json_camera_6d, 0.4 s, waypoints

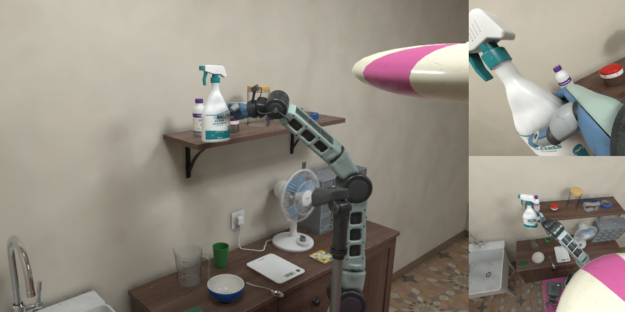R -62 -148 1557, -89 36 -26, -36 -24 90, 50, tips 13 7 106, 17 70 107, 3 70 105, -11 71 102, -23 73 92. Camera 1799, 0 -97 -25
{"arm": {"position": [-0.062, -0.148, 1.557], "rotation": [-0.259, -0.900, -0.350, -0.364, -0.245, 0.899], "gripper": 0.050, "thumb": [0.013, 0.007, 0.106], "index": [0.017, 0.070, 0.107], "middle": [0.003, 0.070, 0.105], "ring": [-0.011, 0.071, 0.102], "little": [-0.023, 0.073, 0.092]}}

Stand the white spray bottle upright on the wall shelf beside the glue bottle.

{"arm": {"position": [-0.057, -0.174, 1.579], "rotation": [-0.247, -0.900, -0.359, -0.405, -0.241, 0.882], "gripper": 0.036, "thumb": [0.015, 0.050, 0.094], "index": [0.017, 0.054, 0.105], "middle": [0.004, 0.053, 0.101], "ring": [-0.010, 0.063, 0.101], "little": [-0.023, 0.072, 0.092]}}
